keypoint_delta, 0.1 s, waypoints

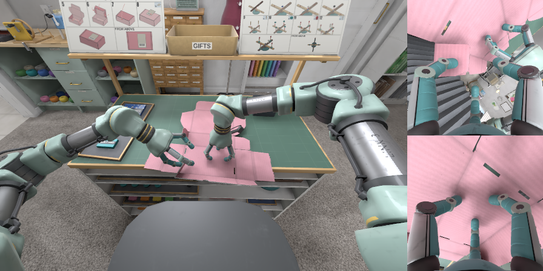R 64 528 395, -2 100 0, -7 -1 -100, 57, tips 0 -36 146, 32 19 146, -32 18 146. L -61 448 323, 72 70 -4, 30 -25 92, 73, tips 0 45 146, 37 -23 147, -39 -23 146. Base. Head 0 46. Camera 546, 0 72 69, 100 0 0

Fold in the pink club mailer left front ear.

R505518498490498510490500498t500499501i508501504m500500500 L464502506500499505500501495t500500500i501499500m500500500 B500500500 E500500
